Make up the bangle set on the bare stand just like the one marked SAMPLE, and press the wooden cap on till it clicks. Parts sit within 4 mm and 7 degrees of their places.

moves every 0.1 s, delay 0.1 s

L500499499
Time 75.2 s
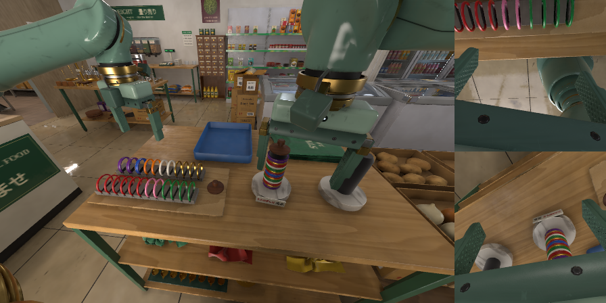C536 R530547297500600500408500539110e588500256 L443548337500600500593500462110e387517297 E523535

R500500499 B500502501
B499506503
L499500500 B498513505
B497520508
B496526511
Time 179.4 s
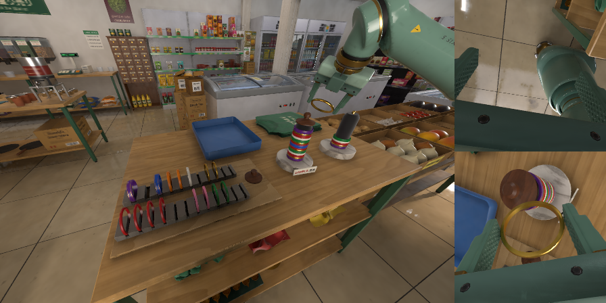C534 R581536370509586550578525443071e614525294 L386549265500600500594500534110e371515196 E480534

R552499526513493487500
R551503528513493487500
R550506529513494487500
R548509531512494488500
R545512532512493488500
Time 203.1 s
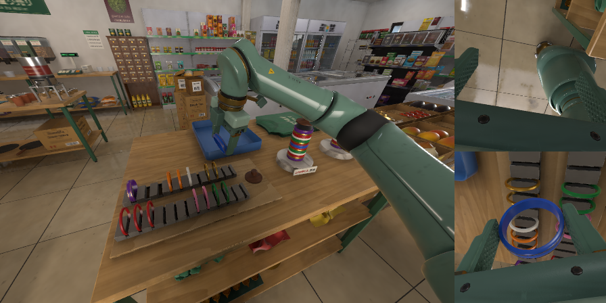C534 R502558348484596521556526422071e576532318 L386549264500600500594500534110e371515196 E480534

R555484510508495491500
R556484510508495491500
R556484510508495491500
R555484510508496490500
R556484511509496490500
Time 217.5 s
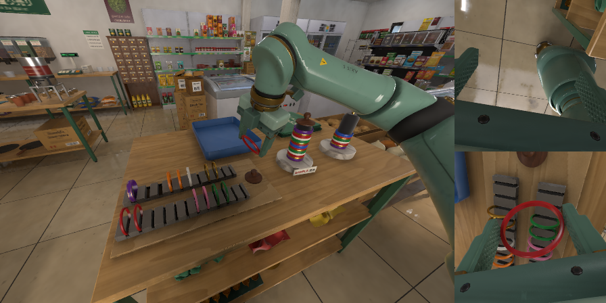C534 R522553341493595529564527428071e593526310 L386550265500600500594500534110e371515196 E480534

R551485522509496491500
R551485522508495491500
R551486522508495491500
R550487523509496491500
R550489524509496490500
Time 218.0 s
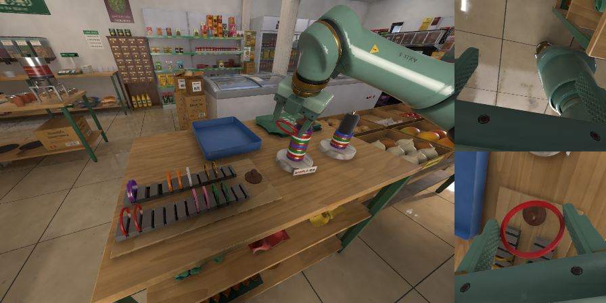C534 R549546352504590543574526438071e608524299 L386550265500600500594500534110e371515196 E480534

R550490525509495490500
R551491526509495491500
R551493526509495491500
R550495527509495491500
R549497528509496490500
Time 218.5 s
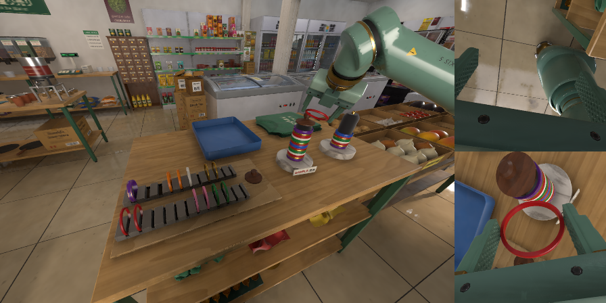C534 R575541365513581557583523449071e617529291 L386550265500600500594500534110e371515196 E480534

R549498529510496490500
R548500529510495491500
R548501530509495491500
R547503530509495491500
R546505531510495491500
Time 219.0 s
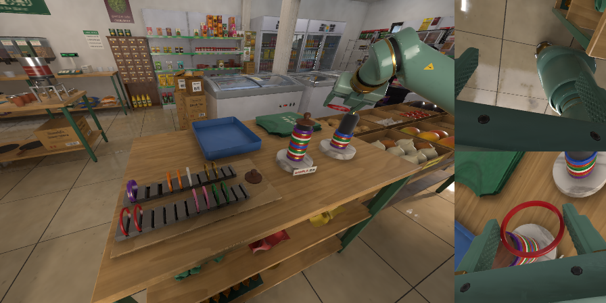C534 R601541381520568570590516459071e622535286 L386549265500600500594500534110e371515197 E480534

R545507531510495491500
R545508531509495491500
R543509532509495491500
R542511532509496491500
R537511528508496492500
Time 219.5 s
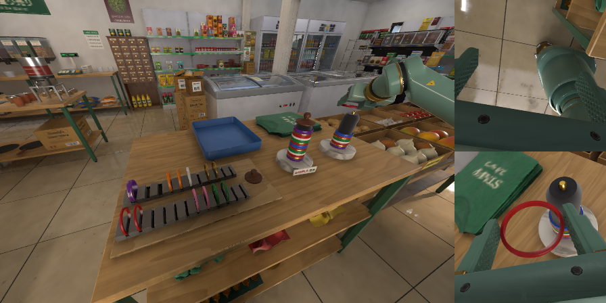C534 R624545398523553582595507469071e622538286 L386550265500600500594500534110e371515196 E480534

R531509523507496493500e496500508
R523506517506498494500
R515503511504499496500
R508503505502499498500
R503501501
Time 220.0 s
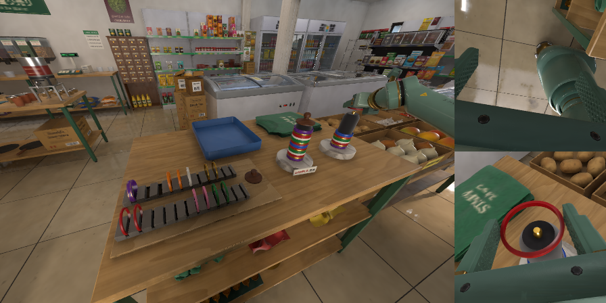C534 R637549408523543587597500474071e620538289 L386549265500600500594500534110e371515196 E480534

hold
hold
R500505500
R500512500
R500520500499500501500
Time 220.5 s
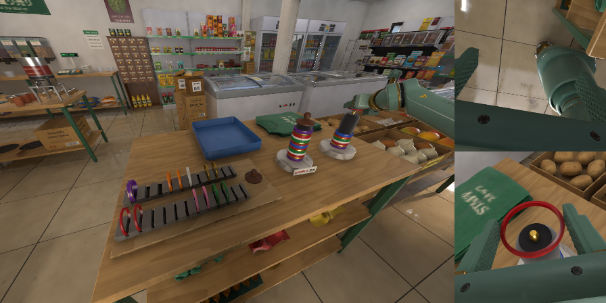C534 R637551408523542588597500474071e621539289 L386549265500600500594500534110e371515197 E480534

R500525499
R500529499
R500531499
R500533500
R500532500
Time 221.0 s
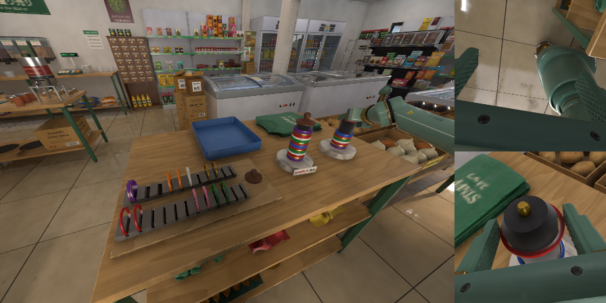C534 R637566408523543587597501474071e621543289 L386549265500600500594500534110e371515196 E480534

R499525499
R499516499500500500517
R500507499
R500502499
hold
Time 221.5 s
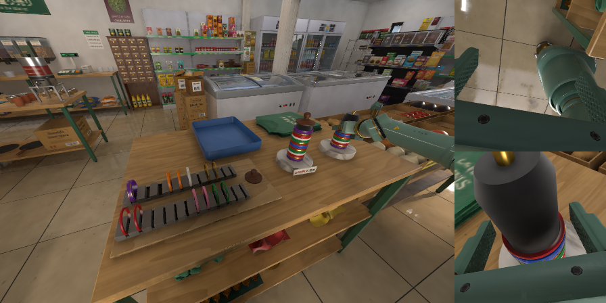C534 R637575408523543587597501474088e621545289 L386549265500600500594500534110e371515196 E480534

hold
hold
R499497494
R497495486499500501500
R494492475499501501500
R491490466498501502500
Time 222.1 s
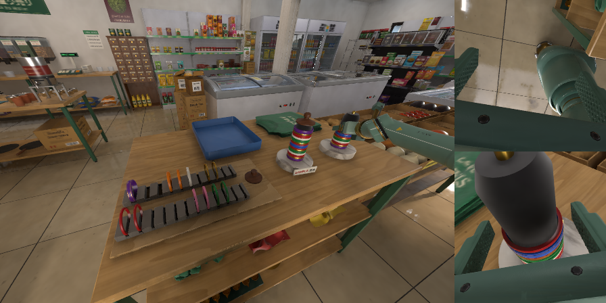C534 R636574404523544587597501474088e625544283 L386549265500600500594500534110e371515196 E480534

R487488458497501503500
R483488454496502505500
R476490453494504507500
R469493455491505508500
R463497459489505510500e505501488
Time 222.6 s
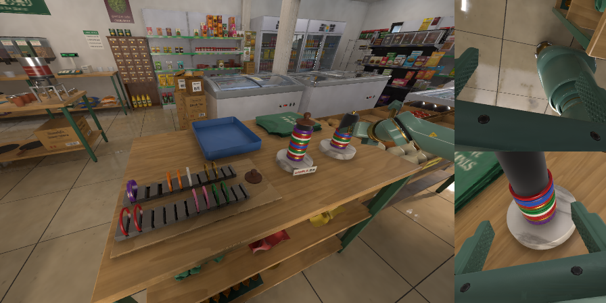C534 R626569381523552582595507469088e632543266 L386549265500600500594500534110e371515197 E480534

R459500463488506512500e501502497
R455501467487507513500
R452501471487507512500
R450502474487506512500
R449502477487506513500
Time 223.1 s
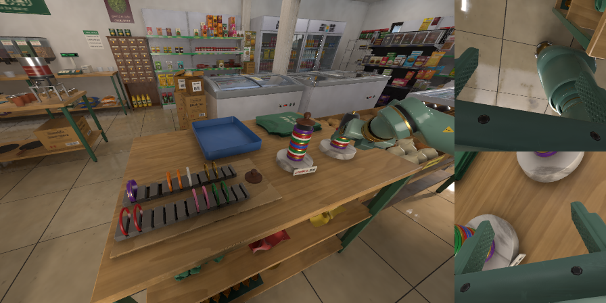C534 R603569363519572567588519455088e631542269 L386549264500600500594500534110e371515196 E480534

R447501481487507513500
R445501484487507512500
R445501487487507512500e480493537
R444502489487507513500e477490536
R443501491487507513500
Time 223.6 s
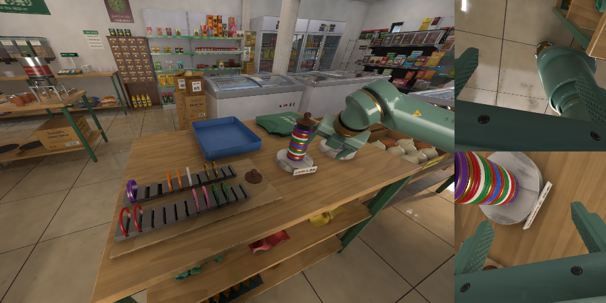C534 R575570355508588547575526440088e622539286 L386549265500600500594500534110e371515196 E480534

R443501493487506513500
R443501496487506513500
R443500498488506512500
R443500499489506512500
R443500501489506512500
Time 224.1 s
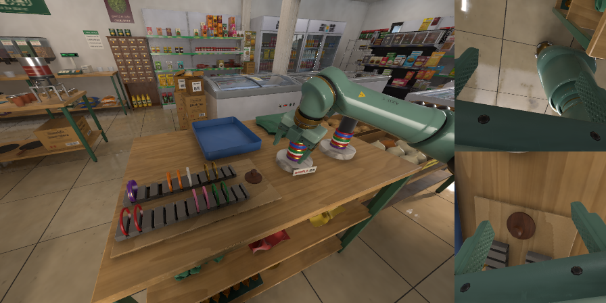C534 R544570353491596526561526425088e606538304 L386550265500600500594500534110e371515197 E480534

R443500502488507512500e463502525
R443500502489507512500e463503522
R443499502489506512500
R443499501489506513500
R443500502489507513500
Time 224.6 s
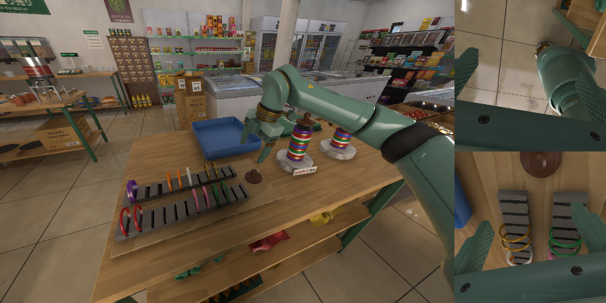C534 R514570354473596507546520414088e585540316 L386549265500600500594500534110e371515196 E480534

R445503503490507512500
R456512504492505510500
R469520504495503507500
R484521504498502504500
R495516503
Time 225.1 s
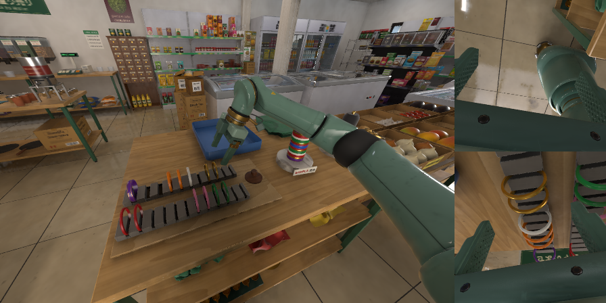C534 R490576356457590496535512407088e570548319 L386549265500600500594500534110e371515196 E480534

R500509501
hold
R500500500
hold
R500500500
R501504500
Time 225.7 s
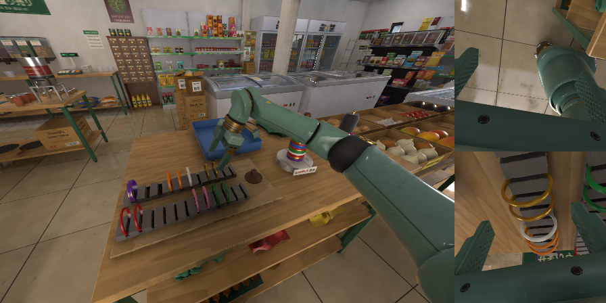C534 R490580356456590496535513407088e571550319 L386549265500600500594500534110e371515196 E480534

R500510501
R500517502
R499522502
R499524502
R499524502
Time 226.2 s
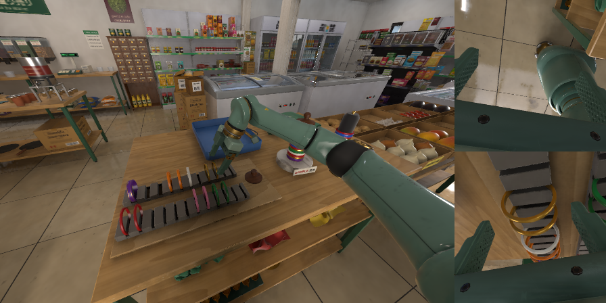C534 R489589357457590496535513407088e570555319 L386549265500600500594500534110e371515196 E480534

R499519502
R500512501
R500506500
hold
hold
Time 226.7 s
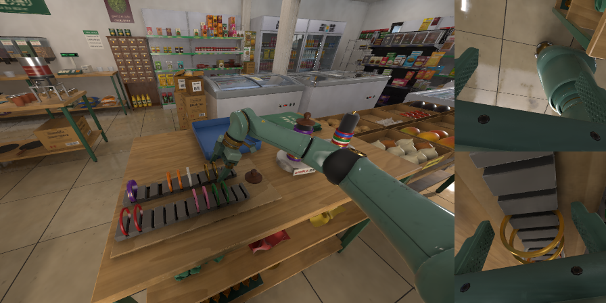C534 R489596358457590496535513407088e570558318 L386549265500600500594500534110e371515196 E480534

R501499500500500500476
hold
hold
R500499499
R500498499
R500493500
